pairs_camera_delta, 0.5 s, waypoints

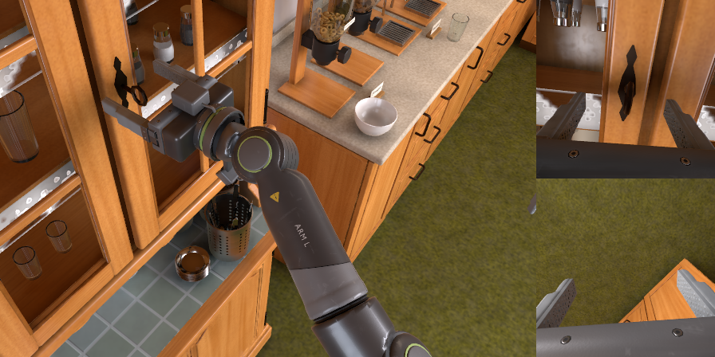R 759 74 1469, -5 64 77, -99 9 -14, 110. L -173 -121 732, -82 -46 35, -57 63 -52, 85. Camera 2092, 5 -64 -77

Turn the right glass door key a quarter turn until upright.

R: position x=+0 y=+0 z=+0 | L: position x=+69 y=+3 z=-49 rotation rx=-0.8 ry=+0.6 rz=-3.2 grip=+25
